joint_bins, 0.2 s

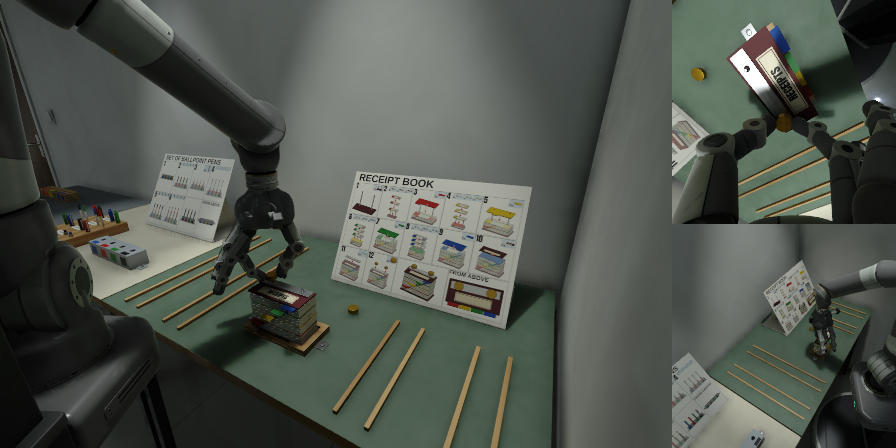R joints -23 -5 -66 131 -22 61 -172, 311 -250 126, -1 2 -100, -43 90 2, 18, tips 0 -22 176, 30 104 171, 0 19 178, -30 105 172. Torso joints 624. Base. Camera -286 -436 449, 93 7 -35, 7 -100 -3

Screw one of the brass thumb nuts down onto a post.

94 118 100 128 115 129 130 6 128 128 128 128 124 129 128 128 128 128 126 129 128 128 128 128
